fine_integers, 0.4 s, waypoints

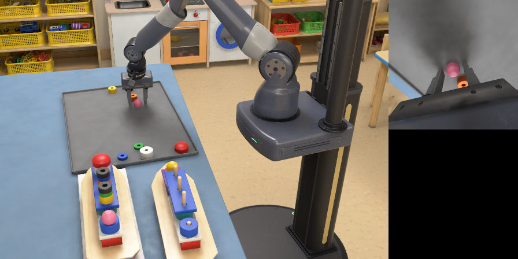R 439 -365 25, -2 -17 -98, 99 -15 1, 46. Base. Camera 794 1232 865, -29 -81 -51, -94 34 0
43874,-36533,2505,22841,19687,-1913,4603,0,0,0

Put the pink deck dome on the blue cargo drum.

43908,-36564,1952,22819,19667,-1918,4603,-8,14,0
